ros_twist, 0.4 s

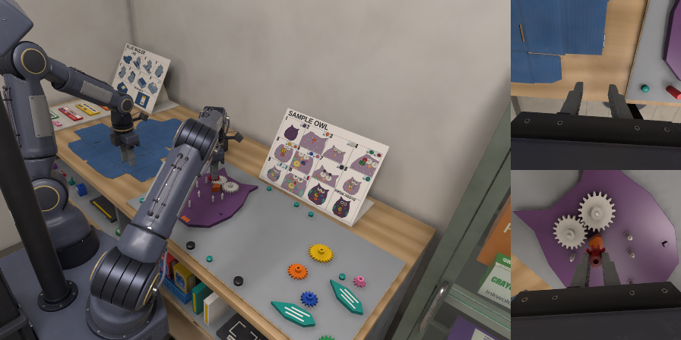R 559 77 95, 0 0 -100, -48 -88 0, 18. L 375 332 112, 0 0 -100, 0 -100 0, 38. Base. Camera -141 -694 799, 65 53 -55, 67 -74 7

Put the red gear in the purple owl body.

right_twist: {linear: {x: 0.021, y: 0.109, z: -0.038}, angular: {x: 0.00, y: 0.00, z: -0.03}}
right_gripper: {position: 0.000}
left_twist: {linear: {x: 0.000, y: 0.001, z: 0.000}, angular: {x: 0.00, y: 0.00, z: 0.00}}
left_gripper: {position: 0.038}
cmd_vel: {linear: {x: 0.000, y: 0.000}, angular: {z: 0.000}}
